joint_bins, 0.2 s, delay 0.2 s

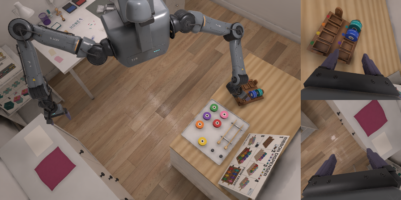R joints 39 134 -81 127 -39 3 -88, 151 -613 350, 13 -11 -99, -5 -99 11, 94. L joints 23 65 -57 85 -50 -57 12, 387 585 106, 13 59 -80, 97 10 23, 72. Torso joints 767. Base. Camera 796 -177 1472, -43 9 -90, 38 92 -9

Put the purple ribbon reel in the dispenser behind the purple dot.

128 128 128 128 128 128 128 255 120 130 137 136 132 146 148 195 128 128 128 128
